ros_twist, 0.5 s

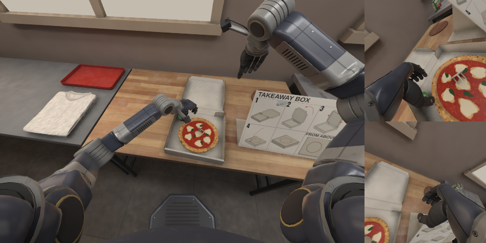R 574 -240 344, 0 0 -100, 86 -51 0, 36, tips 15 22 124, 21 72 126, 4 72 125, -13 73 121, -28 75 109. L 551 -41 88, 11 -12 -99, -69 71 -16, 59, tips 15 -10 124, 21 -83 125, 4 -84 126, -13 -84 122, -28 -86 110. Base. Head 0 54. Camera 107 0 648, 59 0 -81, 0 -100 0

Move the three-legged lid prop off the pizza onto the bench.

right_twist: {linear: {x: 0.000, y: 0.000, z: 0.000}, angular: {x: 0.00, y: 0.00, z: 0.00}}
right_gripper: {position: 0.036}
right_thumb: {thumb_x: 0.000, thumb_y: 0.000, thumb_z: 0.000}
right_index: {index_x: 0.000, index_y: 0.000, index_z: 0.000}
right_middle: {middle_x: 0.000, middle_y: 0.000, middle_z: 0.000}
right_ring: {ring_x: 0.000, ring_y: 0.000, ring_z: 0.000}
right_little: {little_x: 0.000, little_y: 0.000, little_z: 0.000}
left_twist: {linear: {x: -0.069, y: -0.063, z: -0.023}, angular: {x: -0.93, y: 0.51, z: -0.18}}
left_gripper: {position: 0.059}
left_thumb: {thumb_x: 0.000, thumb_y: 0.000, thumb_z: 0.000}
left_index: {index_x: 0.000, index_y: 0.000, index_z: 0.000}
left_middle: {middle_x: 0.000, middle_y: 0.000, middle_z: 0.000}
left_ring: {ring_x: 0.000, ring_y: 0.000, ring_z: 0.000}
left_little: {little_x: 0.000, little_y: 0.000, little_z: 0.000}
cmd_vel: {linear: {x: 0.000, y: 0.000}, angular: {z: 0.000}}
head: {pan: 0.00, tilt: 0.00}
